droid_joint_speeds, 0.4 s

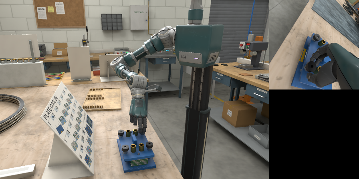R joints 48 42 -75 113 40 -55 25, 463 -6 86, 2 -2 -100, 67 74 0, 27, tips 15 27 124, 24 71 126, 6 67 125, -10 43 56, -22 42 51. Torso joints 874. Base. Camera 1042 530 545, -67 -67 -32, -71 71 0

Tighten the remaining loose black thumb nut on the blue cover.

[0.46, -0.09, -0.32, -0.54, 1.77, 0.12, -2.46, 0.68, -0.001, -0.003, 0.000, -0.001, -0.003, 0.000, 0.000, 0.002, 0.000, 0.001, -0.003, 0.008, -0.002, 0.001, 0.005, 0.000, 0.000, 0.000, 0.000]
